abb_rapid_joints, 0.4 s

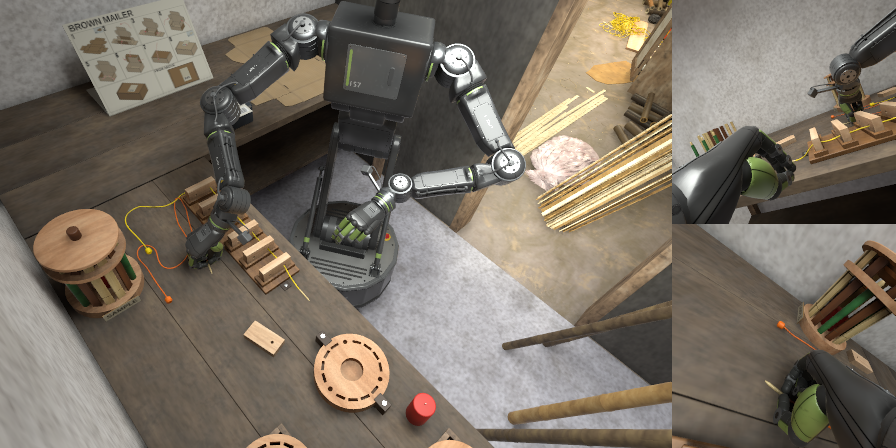R joints 64 36 -80 66 35 -70 88, 626 -328 -5, 1 1 -100, 69 -72 0, 0, tips 18 37 105, 19 53 106, 6 43 73, -10 40 65, -21 39 59. L joints 55 41 -90 111 158 37 -76, 499 5 77, 40 -49 -77, -76 29 -58, 0, tips 16 -41 124, 24 -50 125, 6 -50 125, -10 -41 60, -22 -40 55. Torso joints 456. Base. Camera 1202 59 1001, -63 -6 -77, -20 97 9
T_ROB_R: MoveAbsJ [64.1,35.9,-79.9,65.9,34.6,-70.5,87.8], vmax, fine, tool0;
T_ROB_R: g_MoveTo 0.0;
T_ROB_R: Set_thumb [17.8,37.2,105.4];
T_ROB_R: Set_index [19.2,52.7,106.3];
T_ROB_R: Set_middle [6.2,43.1,72.7];
T_ROB_R: Set_ring [-10.1,40.2,65.1];
T_ROB_R: Set_little [-21.4,39.0,59.0];
T_ROB_L: MoveAbsJ [55.3,40.6,-90.3,110.6,157.6,37.0,-76.2], vmax, fine, tool0;
T_ROB_L: g_MoveTo 0.0;
T_ROB_L: Set_thumb [15.5,-41.5,123.6];
T_ROB_L: Set_index [23.6,-50.3,125.4];
T_ROB_L: Set_middle [5.9,-49.6,124.6];
T_ROB_L: Set_ring [-9.6,-41.2,60.2];
T_ROB_L: Set_little [-21.6,-40.1,54.5];
Set_torso [456.3];
Set_base [0.0,0.0,0.0];

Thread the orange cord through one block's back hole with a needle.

T_ROB_R: MoveAbsJ [64.1,36.0,-79.8,66.0,34.8,-70.6,87.6], vmax, fine, tool0;
T_ROB_R: Set_thumb [18.8,48.6,99.7];
T_ROB_R: Set_index [21.2,42.7,101.6];
T_ROB_R: Set_middle [6.2,43.2,68.6];
T_ROB_R: Set_ring [-10.1,40.1,60.9];
T_ROB_R: Set_little [-20.1,39.1,54.7];
T_ROB_L: Set_thumb [15.9,-43.5,122.5];
T_ROB_L: Set_index [23.3,-48.6,124.8];
T_ROB_L: Set_middle [5.8,-48.5,124.0];
T_ROB_L: Set_little [-21.3,-40.1,54.6];
Set_base [-0.1,0.0,0.0];
